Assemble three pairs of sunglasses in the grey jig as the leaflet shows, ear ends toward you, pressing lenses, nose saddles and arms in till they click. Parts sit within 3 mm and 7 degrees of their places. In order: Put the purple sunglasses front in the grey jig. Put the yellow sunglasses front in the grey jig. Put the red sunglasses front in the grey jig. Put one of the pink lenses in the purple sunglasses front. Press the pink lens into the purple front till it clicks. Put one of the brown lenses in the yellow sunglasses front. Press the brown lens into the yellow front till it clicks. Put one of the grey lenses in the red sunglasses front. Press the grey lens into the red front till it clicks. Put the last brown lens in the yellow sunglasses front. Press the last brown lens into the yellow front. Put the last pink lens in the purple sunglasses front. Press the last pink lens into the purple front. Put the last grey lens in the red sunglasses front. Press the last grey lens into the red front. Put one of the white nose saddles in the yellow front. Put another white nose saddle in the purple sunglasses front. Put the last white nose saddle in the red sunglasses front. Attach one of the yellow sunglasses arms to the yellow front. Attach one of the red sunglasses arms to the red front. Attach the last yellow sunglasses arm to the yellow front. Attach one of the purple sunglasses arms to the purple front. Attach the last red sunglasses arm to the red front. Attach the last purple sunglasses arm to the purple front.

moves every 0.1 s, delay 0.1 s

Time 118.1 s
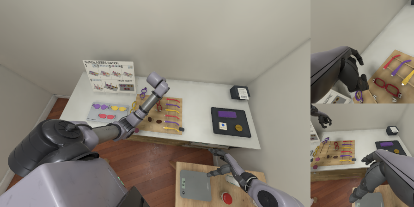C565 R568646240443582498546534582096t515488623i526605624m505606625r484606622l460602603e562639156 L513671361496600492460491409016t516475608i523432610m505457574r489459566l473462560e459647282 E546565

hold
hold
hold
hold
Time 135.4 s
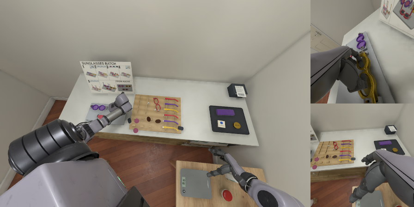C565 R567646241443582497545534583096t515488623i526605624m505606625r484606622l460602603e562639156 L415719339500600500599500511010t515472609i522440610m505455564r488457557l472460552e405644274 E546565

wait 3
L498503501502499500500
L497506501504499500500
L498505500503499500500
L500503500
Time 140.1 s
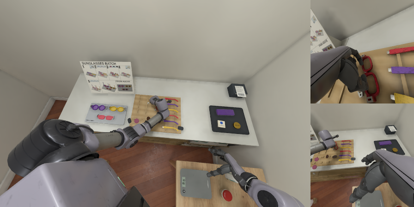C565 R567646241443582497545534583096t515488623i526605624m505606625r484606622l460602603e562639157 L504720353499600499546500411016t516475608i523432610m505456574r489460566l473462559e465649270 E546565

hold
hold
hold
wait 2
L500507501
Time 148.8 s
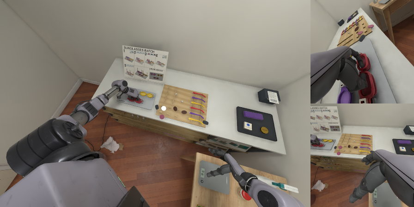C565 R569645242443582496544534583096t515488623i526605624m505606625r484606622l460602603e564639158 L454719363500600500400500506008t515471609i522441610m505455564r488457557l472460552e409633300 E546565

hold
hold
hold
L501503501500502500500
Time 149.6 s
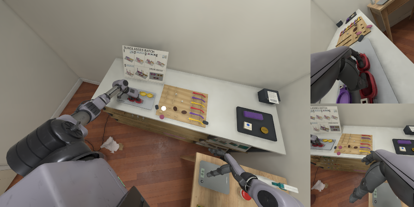C565 R569645242443582496544534583096t515488623i526605624m505606625r484606622l460602603e564639158 L455720364500600500400500509008t516471609i522441610m505455564r488457557l472460552e412634301 E546565

L500503500
L500504499
L500504500
hold
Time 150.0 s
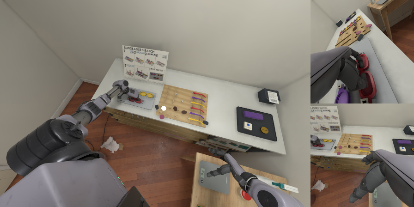C565 R569645242443582496544534583096t515488623i526605624m505606625r484606622l460602603e564639158 L455721364500600500400500509008t516471609i522441610m505455564r488457557l472460552e413634301 E546565

hold
hold
hold
Lt500496498
hold
hold
L500500500
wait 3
Lt500497499i500502499
Lt500499500i500501500
Lt500501500i500499500
hold
Lt500502500i500498500
Lt500502500i500498500
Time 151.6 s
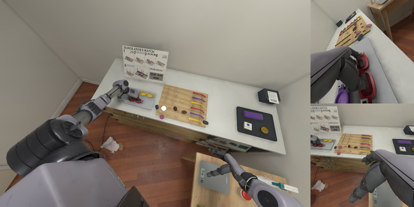C565 R569645242443582496544534583096t515488623i526605624m505606625r484606622l460602603e564639158 L455722364500600500400500509010t516473608i522440610m505455564r488457557l472460552e413634301 E546565

Li500495500m500501503r500501503l500501502
Lt500499500m500501506r500501505l500501504
Lt500498500m500500506r500502506l501502505
Lm500500506r500501505l500501504
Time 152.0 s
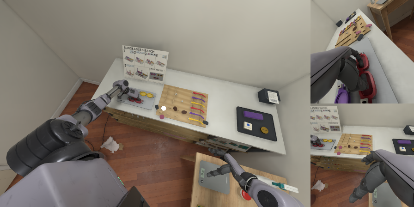C565 R569645242443582496544534583096t515488623i526605624m505606625r484606622l460602603e564639158 L455722364500600500400500509013t516474608i522436610m505456568r488459561l473461555e413634301 E546565

Lm500500505r500501504l500501503
hold
Lt500499500
Lr500500501l500500501
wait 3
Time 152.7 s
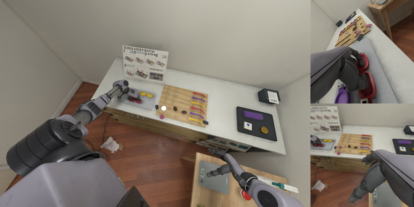C565 R569645242443582496544534583096t515488623i526605624m505606625r484606622l460602603e564639158 L455722364500600500400500509011t516472608i522435610m505456574r489460566l473462559e413634301 E546565

Lt500498500i500503500
Lt500495500i500505500
Lt499500500i500505500
L500500499t500501500i500505500
Lt500499499i500501499r500500499
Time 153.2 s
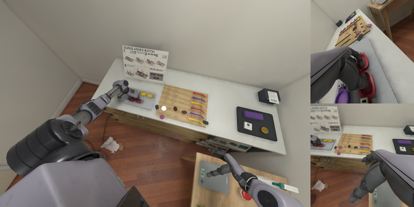C565 R569645242443582496544534583096t515488623i526605624m505606625r484606622l460602603e564639158 L455721364500600500400500509008t516471609i522440610m505456574r489460566l473462559e413634301 E546565

Lt501496498i500502498m500500497r500500497l500500497
hold
Lt500494498i499504498m500500497r500500497
Lt500495499m500500497r500500497l500500498
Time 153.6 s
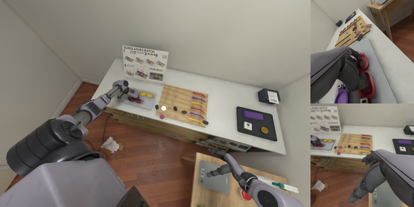C565 R569645242443582496544534583096t515488623i526605624m505606625r484606622l460602603e564639158 L455722364500600500400500509008t516471608i522440609m505456571r489460563l473462557e413634301 E546565

Lm500500497l500500498
Lm500500497r500500497l500500498
Lm500500497l500500498
L500501500
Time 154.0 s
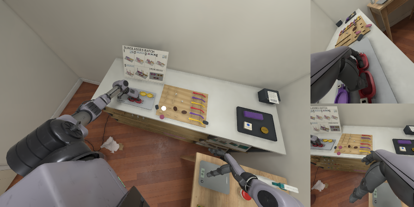C565 R569645242443582496544534583096t515488623i526605624m505606625r484606622l460602603e564639158 L455722364500600500400500509008t515471609i522440610m505456568r489460560l473462555e413634301 E546565

L500502499m500500497r500499498l500499498
hold
hold
hold
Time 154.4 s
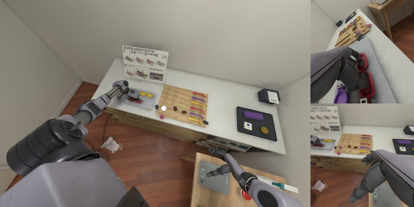C565 R569645242443582496544534583096t515488623i526605624m505606625r484606622l460602603e564639158 L455722363500600500400500509008t515471609i522440610m505456564r488459558l473461552e413634301 E546565

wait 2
Lt501497499i500503499r500499500
Lt500499500i500501500r500499500
Lt500501500i500499500r500501500
Lr500501500
Lt500502500i500498500
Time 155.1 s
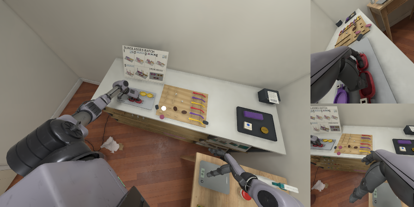C565 R569645242443582496544534583096t515488623i526605624m505606625r484606622l460602603e564639158 L455722363500600500400500509008t515471609i522440610m505456564r488459558l473461552e413634301 E546565

Lt500502500i500496500m500500502r500500501l500500501
Lt500501500m500501505r500501505l500501504
Lm500500506r500501506l500501505
Lt500499500m500500506r500501506l500501505
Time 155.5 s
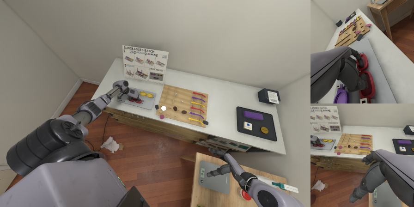C565 R569645242443582496544534583096t515488623i526605624m505606625r484606622l460602603e564639158 L455722363500600500400500509011t515473609i522436610m505457568r489460560l473462555e413634301 E546565

Lm500500505r500500504
Ll500500502
Lm500500502
hold
L500496500t500503500i500497500
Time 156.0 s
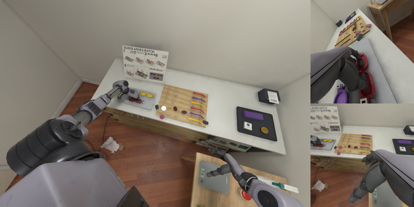C565 R569645242443582496544534583096t515488623i526605624m505606625r484606622l460602603e564639158 L455722363500600500400500509011t515472609i522436610m505457574r489460566l473462559e413634301 E546565

L500487500t500506500i500494500
L506478499t500509500i501491500
L522471494501499500500t500509501i501492500
L539471487503497499500t500506500
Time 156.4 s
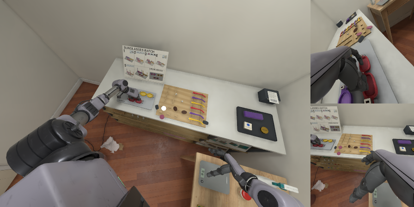C565 R568645242443582496544534583096t515488623i526605624m505606625r484606622l460602603e564639158 L456717363500600500400500509019t515477609i523430610m505457574r489460566l473462559e409633300 E546565

L554481482505495499500t500502499
L562492480505494498500i500499500
L567497479506493498500
L565499479507493498500
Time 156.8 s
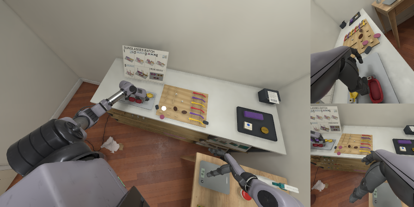C565 R569645242443582496544534583096t515488623i526605624m505606625r484606622l460602603e564639158 L477708357501600506400500503027t515482608i523425610m505457574r489460566l473462559e411639291 E546565

L565500479507493498500
L562505481506494499500
L557515483505495499500
L547523485504496499500
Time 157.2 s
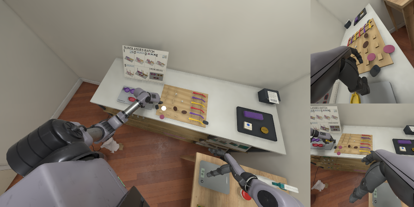C565 R569645242443582496544534583096t515488623i526605624m505606625r484606622l460602603e564639158 L505709349502599515400503493027t515482608i524425610m505457574r489460566l473462559e434650277 E546565

L531523489503498500500
L519518493502499500500
L507509498
L501503500501500500500
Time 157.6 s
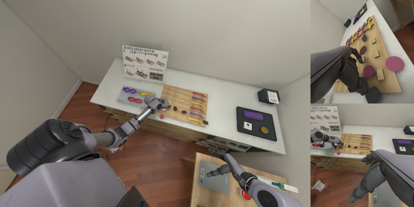C565 R569645242443582496544534583096t515488623i526605624m505606625r484606622l460602603e564639158 L520718344502598519401504489027t515482608i524425610m505457574r489460566l473462559e450651271 E546565

hold
hold
hold
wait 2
L500507500500500501500
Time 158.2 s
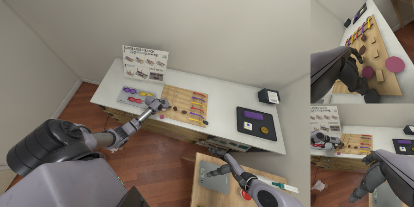C565 R569645242443582496544534583096t515488623i526605624m505606625r484606622l460602603e564639158 L520718344502598520401504489027t515482608i524425610m505457574r489460566l473462559e451651270 E546565

L500513500501499502500
L500513500
L500510501
hold
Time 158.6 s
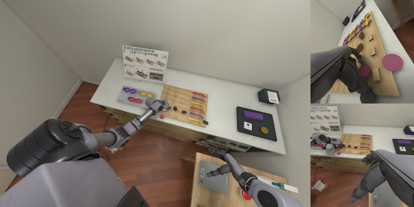C565 R569645242443582496544534583096t515488623i526605624m505606625r484606622l460602603e564639158 L520723344500598521401502488027t515482608i524425610m505457574r489460566l473462559e452651271 E546565

hold
L500500500
hold
Lt500497500i500502500
L500500500t500494500i499505500
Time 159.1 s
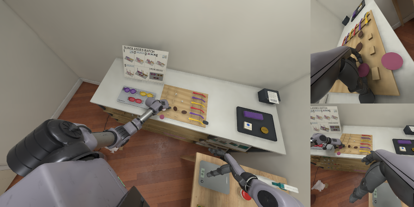C565 R569645242443582496544534583096t515488623i526605624m505606625r484606622l460602603e564639158 L520724344500598521401502488027t515482608i524425610m505457574r489460566l473462559e453651271 E546565

hold
Li499505500
L500501500t501500500i500502499
Lt501497499i500504498m500500498r500500498l500500498
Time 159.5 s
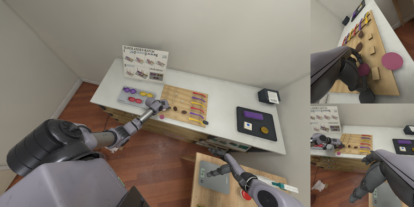C565 R569645242443582496544534583096t515488623i526605624m505606625r484606622l460602603e564639158 L520724344500598521401502488022t515479608i523428610m505457574r489460566l473462559e453651271 E546565

Lm500500497r500500497
Lt501495499i500504499m500500497l500500497
Lm500500497r500500497
Lm500500497l500500498
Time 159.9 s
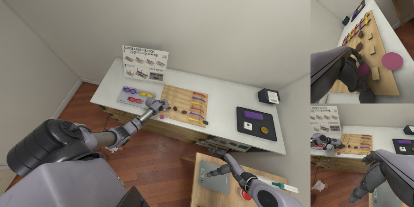C565 R569645242443582496544534583096t515488623i526605624m505606625r484606622l460602603e564639158 L520724344500598521401502488022t515479608i523429609m505457571r489460563l473462557e453651271 E546565

Lm500500497r500499498l500499498
hold
hold
hold
L500492500t500496499m500499499r500500499
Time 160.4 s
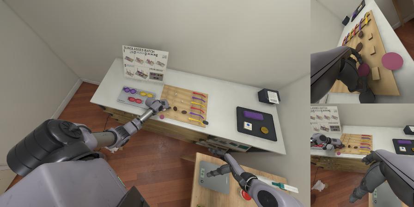C565 R569645242443582496544534583096t515488623i526605624m505606625r484606622l460602603e564639158 L520724344500598521401502488022t515479608i523429609m505457568r488459560l473461554e453651271 E546565

L498482501
L487473507499497500500t501495499i500504499m500500499r500499498l500500499
L473469515499494499500t501495499m500500498r500499498l500499498
L460469522498491499500m500500497r500499498
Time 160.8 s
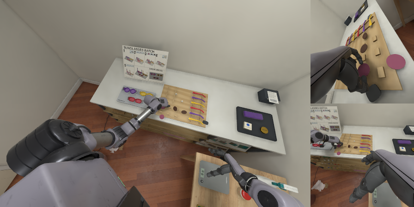C565 R569645242443582496544534583096t515488623i526605624m505606625r484606622l460602603e564639158 L517715346500598520401503485021t515479608i523429609m505456567r488458559l473461554e449651271 E546565

L453473525497488499500l500499498
L449484528496486499500
L446495530496485498500r500500499
L445500530496484498500
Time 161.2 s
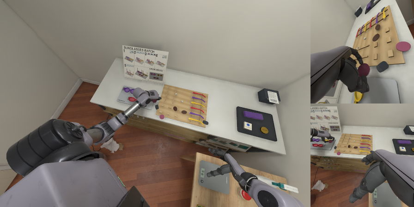C565 R569645242443582496544534583096t515488623i526605624m505606625r484606622l460602603e564639158 L496706357498599516406503467021t515478608i523429610m505456564r488458557l472460552e431650276 E546565

L445500530496484498500
L445500530496484498500
L444500531496484499500
L443500531496484499500
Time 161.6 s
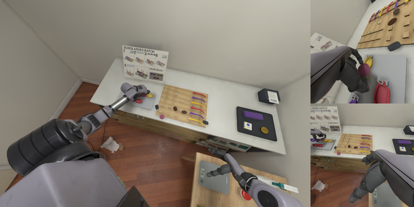C565 R569645242443582496544534583096t515488623i526605624m505606625r484606622l460602603e564639158 L472706370498600509417503445021t515478608i523429610m505456564r488458557l472460551e412642285 E546565

L446501530497484498500
L445504530497484499500
L446509529497485499500
L452519526498488499500
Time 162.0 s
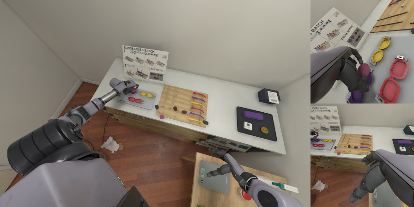C565 R569645242443582496544534583096t515488623i526605624m505606625r484606622l460602603e564639158 L448707383499600503432501427022t515478608i523429610m505456564r488458557l472460551e401632293 E546565

L460527522498491499500
L471526516499494500500
L483518510500497501500
L491511504
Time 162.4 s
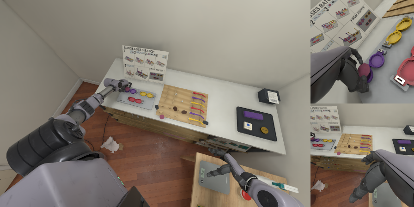C565 R569645242443582496544534583096t515488623i526605624m505606625r484606622l460602603e564639158 L432717391500600500441500419022t515478608i523429610m505456564r488458557l472460551e405630301 E546565

hold
L500501500500500500500
hold
hold
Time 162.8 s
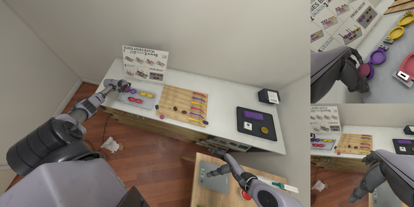C565 R569645242443582496544534583096t515488623i526605624m505606625r484606622l460602603e564639158 L431719391500600500442500419022t515478608i523429610m505456564r488458557l472460551e408631302 E546565

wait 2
L500503499498500498500
L500506499496500496500
L500504501
L500503501499500499500
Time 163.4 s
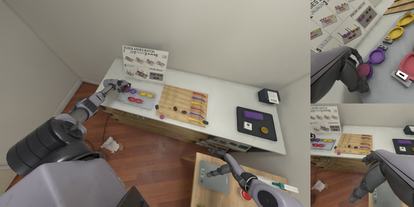C565 R569645242443582496544534583096t515488623i526605624m505606625r484606622l460602603e564639158 L431720391503600497442500419022t515478608i523429610m505456564r488458557l472460551e410630304 E546565

L500503499
hold
hold
Lt500498500i500502500
Lt500501500i500501500
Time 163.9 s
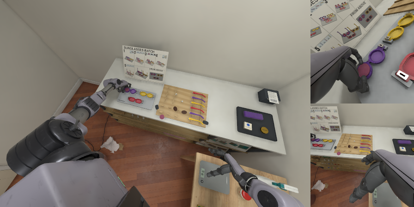C565 R569645242443582496544534583096t515488623i526605624m505606625r484606622l460602603e564639158 L431721391504600497442500419022t515479608i523429609m505456564r488458557l472460551e411630305 E546565

Li500499500
Lt500501500
L500501500t500501500i500498500
hold
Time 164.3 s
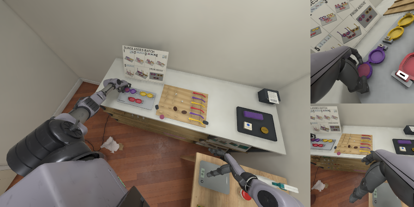C565 R569645242443582496544534583096t515488623i526605624m505606625r484606622l460602603e564639158 L431721391504600497442499419022t515479608i523429609m505456564r488458557l472460551e411630305 E546565

Lt500502500
Li500498500
Li500498501
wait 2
L501500500502500502500t501496501i500502501m500501510r500502510l501502508
L502498501504500504500t500494500i499506500
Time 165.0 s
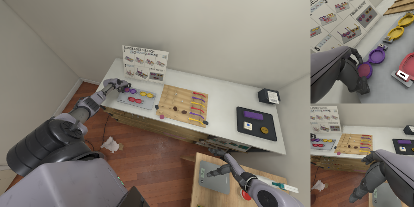C565 R569645242443582496544534583096t515488623i526605624m505606625r484606622l460602603e564639158 L431721391504600497442500419025t515481608i523427609m505456564r488458557l472460551e411630305 E546565

L502498500503500503500i499505500
L501498501t500501500i500501500r500500502
Lt501500499i500499499m500500499r500500499l500500499
Lm500500498r500500497
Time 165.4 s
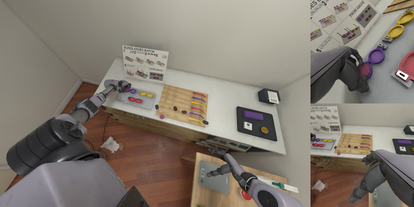C565 R569645242443582496544534583096t515488623i526605624m505606625r484606622l460602603e564639158 L431721391500600500442500419019t515478609i523432610m505457574r489460566l473462559e410631303 E546565

L500503501t500497499i500502499m500500497l500500498
L500505501i500502500
L501506500r500500499
L502509500l500500499
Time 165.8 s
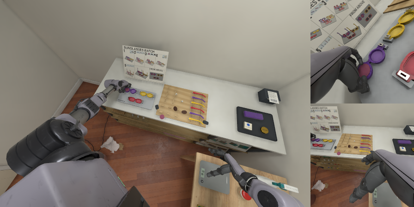C565 R569645242443582496544534583096t515488623i526605624m505606625r484606622l460602603e564639158 L431721392500600500442500419020t516479608i523432608m505457571r489460563l473462557e411631304 E546565

L502510500
L502511499
hold
hold
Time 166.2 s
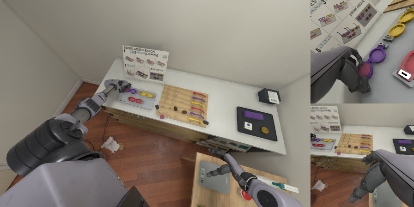C565 R568646242443582496544534583096t515488623i526605624m505606625r484606622l460602603e564639158 L431722392500600500442500419020t518480607i523433607m505457571r489460563l473462556e412631304 E546565

L503506499
L503502499
L503501499
hold
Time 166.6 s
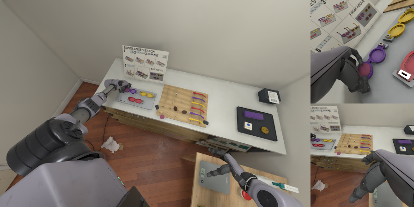C565 R568645242443582496544534583096t515488623i526605624m505606625r484606622l460602603e564639158 L431721392500600500442499419020t517479608i523433608m505457571r489460563l473462556e411631304 E546565

hold
L502497500i500499501
L501492499t499499500i500498501l500500501
L500488500t500501500i500496501m500500502r500500502l500500502
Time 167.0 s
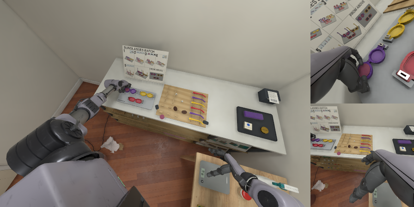C565 R569645242443582496544534583096t515488623i526605624m505606625r484606622l460602603e564639158 L431721391500600500442500419019t516479609i523432609m505457571r489460563l473462556e410631303 E546565

L500489500t500502500i500495501m500500503r500500503l500500503
L500494498m500500503
Li500498500
hold
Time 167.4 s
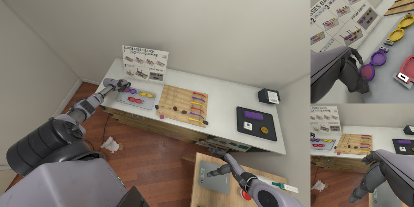C565 R569645242443582496544534583096t515488623i526605624m505606625r484606622l460602603e564639158 L431716391500600500442500419023t515480609i523428610m505457573r489460565l473462559e405630301 E546565

hold
hold
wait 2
L500507501t500496500i499504500
L500513501t500494500i499505500
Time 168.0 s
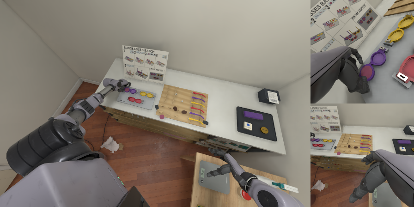C565 R569645242443582496544534583096t515488623i526605624m505606625r484606622l460602603e564639158 L431716391500600500442500419023t515480609i523427610m505457574r489460566l473462560e405630301 E546565

L501510501i499505500
Li499505500
L499500500
hold
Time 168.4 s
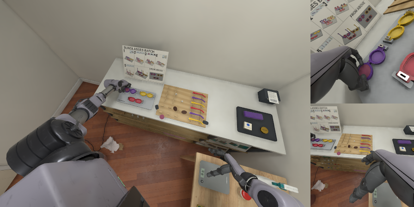C565 R569645242443582496544534583096t515488623i526605624m505606625r484606622l460602603e564639158 L431720392500600500442500419015t515474609i523433610m505457574r489460566l473462560e409631303 E546565

Lt500499500
Lt500498500i500502500
L501501501t500498500
L501501502t500501499
